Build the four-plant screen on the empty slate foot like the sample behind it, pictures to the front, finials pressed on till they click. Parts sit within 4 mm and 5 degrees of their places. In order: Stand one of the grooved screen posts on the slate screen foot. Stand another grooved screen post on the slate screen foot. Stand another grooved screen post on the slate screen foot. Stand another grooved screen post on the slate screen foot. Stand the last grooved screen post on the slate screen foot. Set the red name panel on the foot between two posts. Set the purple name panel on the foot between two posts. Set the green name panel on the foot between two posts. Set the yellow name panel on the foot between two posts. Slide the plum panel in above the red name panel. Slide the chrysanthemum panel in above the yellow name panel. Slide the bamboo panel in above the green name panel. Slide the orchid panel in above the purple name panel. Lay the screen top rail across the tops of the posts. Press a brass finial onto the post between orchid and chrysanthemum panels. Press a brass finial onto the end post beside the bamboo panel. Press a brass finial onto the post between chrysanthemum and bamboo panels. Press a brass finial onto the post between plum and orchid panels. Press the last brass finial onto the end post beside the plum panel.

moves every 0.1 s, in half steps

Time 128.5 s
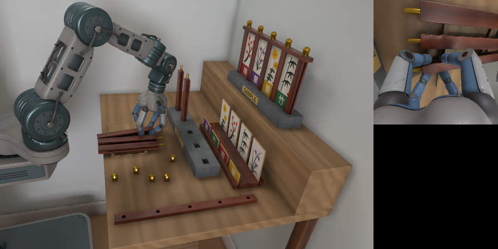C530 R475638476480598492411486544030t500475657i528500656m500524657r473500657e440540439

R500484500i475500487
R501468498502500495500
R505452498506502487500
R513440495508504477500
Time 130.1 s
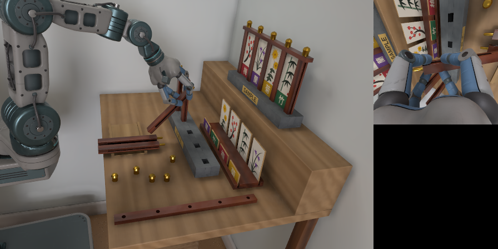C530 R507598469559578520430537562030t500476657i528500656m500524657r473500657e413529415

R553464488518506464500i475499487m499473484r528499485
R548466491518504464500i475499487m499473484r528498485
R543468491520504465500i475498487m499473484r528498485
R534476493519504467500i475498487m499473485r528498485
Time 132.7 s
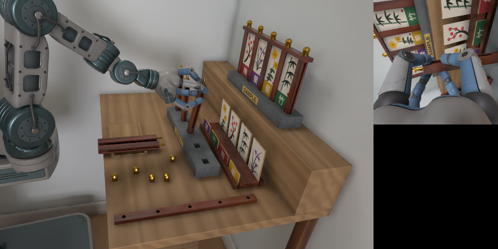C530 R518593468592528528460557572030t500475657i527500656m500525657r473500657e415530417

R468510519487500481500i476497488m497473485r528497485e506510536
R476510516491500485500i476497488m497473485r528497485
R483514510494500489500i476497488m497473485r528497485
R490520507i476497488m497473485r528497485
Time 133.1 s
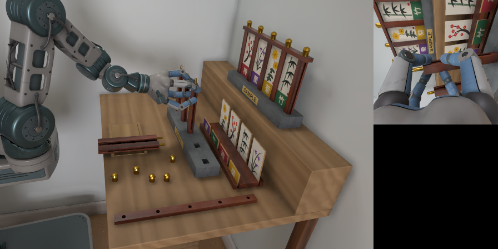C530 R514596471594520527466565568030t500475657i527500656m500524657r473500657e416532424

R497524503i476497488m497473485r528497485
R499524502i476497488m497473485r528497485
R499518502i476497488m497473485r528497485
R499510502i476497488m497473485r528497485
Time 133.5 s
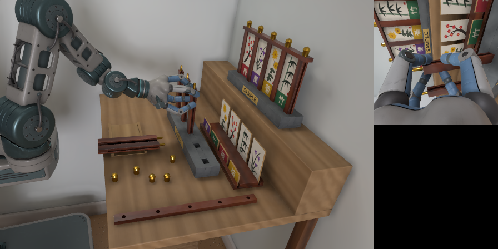C530 R514600471594520527467566568030t500475657i527500656m500524657r473500657e418534428

Ri476497488m497473485r528497485
Ri476497488m497473485r528497485
Ri476497488m497473485r528497485
Rt500515494i482497492m498480490r522497490
Rt500505498i494499498m499493497r508499497
Rt500499500i501500500m500501500r499500500
Rt500497500i503500500m500503500r497500500
Rt500495500i505500500m500505500r496500500
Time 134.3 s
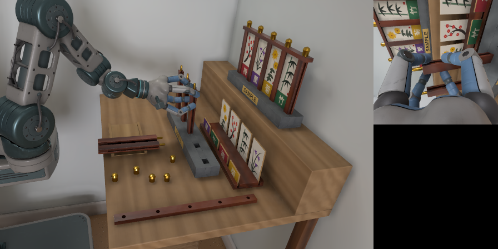C530 R513600471594520527467565568036t500472657i530500657m500528657r470500658e419534429

Rt500492500i508500501m500508500r494500500
Rt500492500i509500501m500508500r493500500
R501498498t500496500i504500501m500505500r497500500
R499498497i498500500m500501500
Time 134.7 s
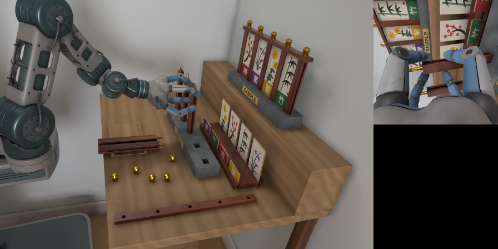C530 R514600471594520527466565568051t500465657i538500657m500535657r464500658e419534429

R491498496r501500500
R480498496499500502500r501500500
R470496493498500505500i499500500
R465496491497500512500e461488459
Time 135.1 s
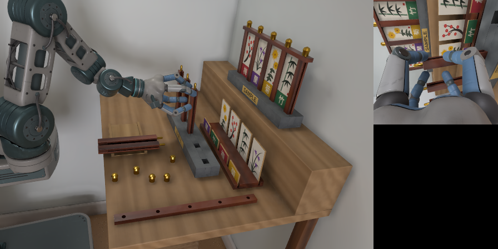C530 R509600470593523527465565567050t500465657i535500657m500534657r465500657e416533426

R465500489495500522500
R469504491492500529500
R473512497489500535500
R475516498488500538500
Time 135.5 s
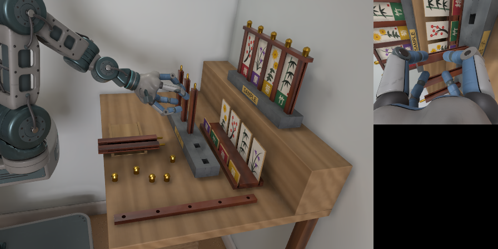C530 R502602468586544524452560564050t500465657i535500657m500534657r465500657e408530415

R474516495488498538500
R476520496488498538500
R476520496488498538500
R476520496489500539500
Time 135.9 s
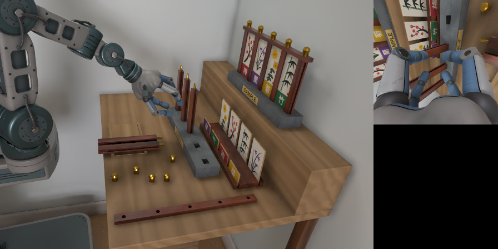C530 R496606467571568520436550558050t500465657i535500657m500534657r465500657e406529410

R476522496489500539500
R477522498488500538500
R479522497488498538500
R477522497488498538500
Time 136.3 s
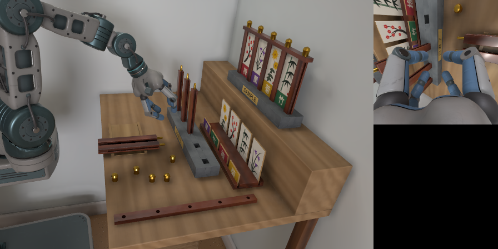C530 R491611466549586514423535554050t500465657i535500657m500534657r465500657e409529412

R476520494489500539500
R476520496489500539500
R478522495488500538500
R478524495488500536500
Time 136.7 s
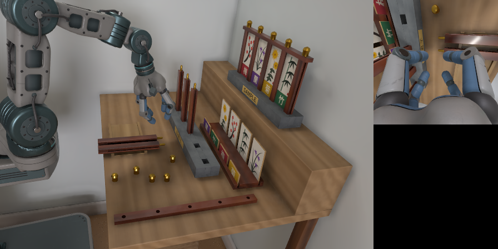C530 R485616465523597507416517552050t500465657i535500657m500534657r465500657e415530417

R477526497490500537500
R477526497489498539500
R481526498488498538500
R486526498488500536500
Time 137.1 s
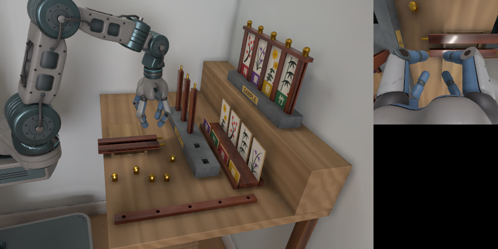C530 R480621465496600499414497551050t500465657i535500657m500534657r465500657e426532424

R490530498491500531500
R495532498493498525500
R496528500497500516500
R497522501499500508500
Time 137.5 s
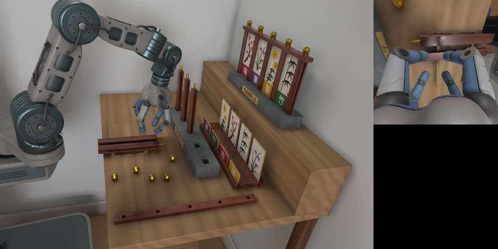C530 R478627464481598495415486551050t500465657i535500657m500534657r465500657e436536429

hold
hold
R502500501
hold
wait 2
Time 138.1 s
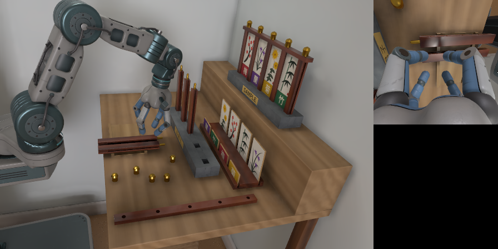C530 R478628464480598495415485551050t500465657i535500657m500534657r465500657e437537430

R500512500
R500524500
R500526500
R499518502
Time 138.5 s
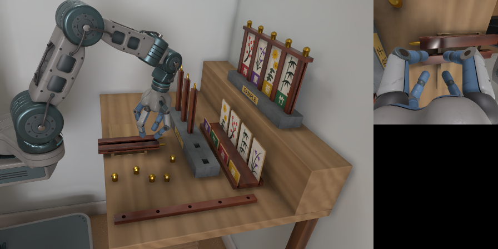C530 R478632464480598495415485551050t500465657i535500657m500534657r465500657e438537431

R498510505500498500500
R495504511499496502500
R494500513500492500500
R494500513500490500500
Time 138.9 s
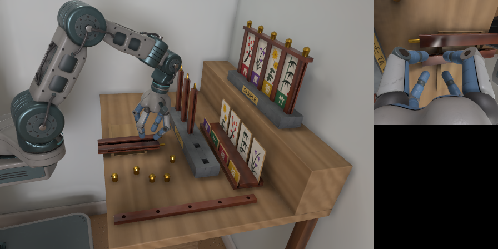C530 R478633466480598494414485548050t500465657i535500657m500534657r465500657e438538432

R496502505500492500500
R500506496500494500500
R501514494500496500500
R501522498
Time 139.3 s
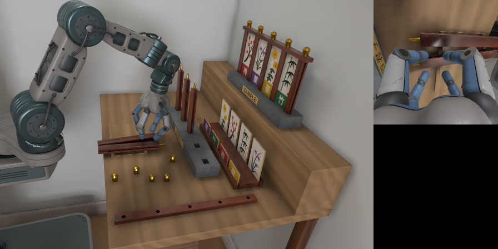C530 R477635466480598493411485544050t500465657i535500657m500534657r465500657e439538433

R500522500
R500516500
R500508500
hold
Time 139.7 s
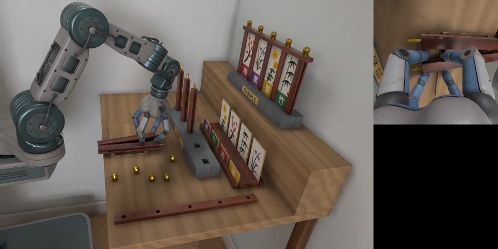C530 R477638466480598493411485544050t500465657i535500657m500534657r465500657e440539434

hold
hold
Rt500505500i496500500m500496500r505500500
hold
Rt500505500i495500500m500496500r505500500
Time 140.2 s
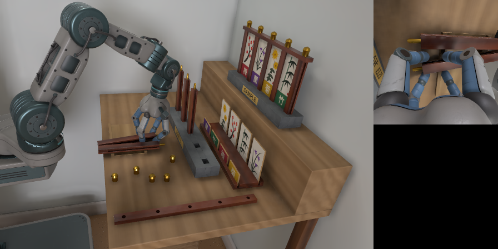C530 R477638466480598493411485544044t500469657i532500657m500532657r468500658e440539434

Rt500505500i495500500m500496500r505500500
Rt500505500i501500500m500496500r505500500
Rt500505500m500496500r500500499
Rt500501500i499500500m500501500r502500499
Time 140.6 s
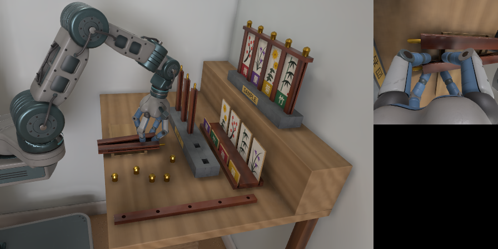C530 R477638466480598493411485544037t500473658i531500658m500529657r471500658e440539434

Rt500507497i487500496m500490496r513500495
Rt500514493i475500490m500479490r525500489
Rt500520490i470500485m500471485r531500484
R500494500
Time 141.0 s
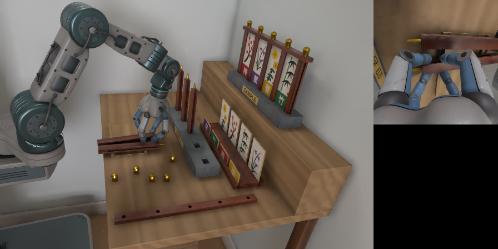C530 R477638466480598493411485544032t500475657i526500657m500526656r473500657e440539434

R500484500501500498500i474500486
R503468499502500495500
R506452496506502487500
R512440492508504477500
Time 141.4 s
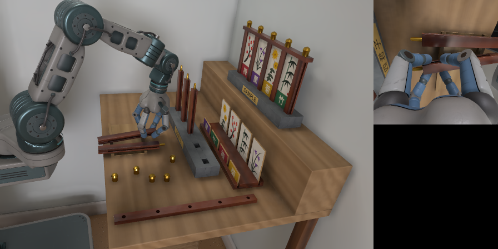C530 R478632466485599495411489544032t500475656i526500657m500526656r473500657e436536431

R521432487509506469500
R531430483511508465500
R542432479514508464500
R547436477514506464500
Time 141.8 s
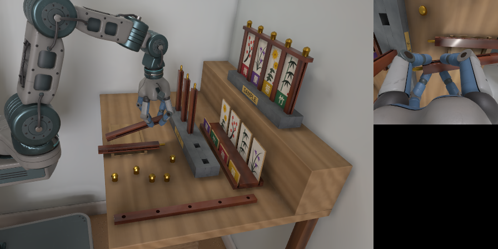C530 R485618463509600503413506548032t500475656i526500657m500526656r473500657e423531421

R553442475514506463500
R554448476514508463500
R558452473514508463500
R560456472516506463500m499473485
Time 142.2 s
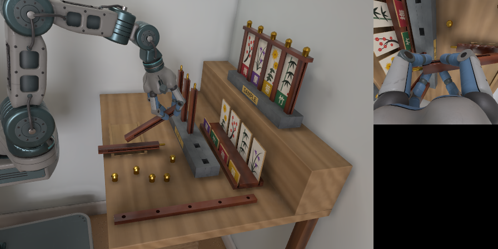C530 R497607458536593512420524554032t500475656i526500657m500526656r473500657e414529414

R562460473516506463500m499473485
R563464471516506463500m498473485
R563464471518506464500m498473485
R561466470518506464500m498473485
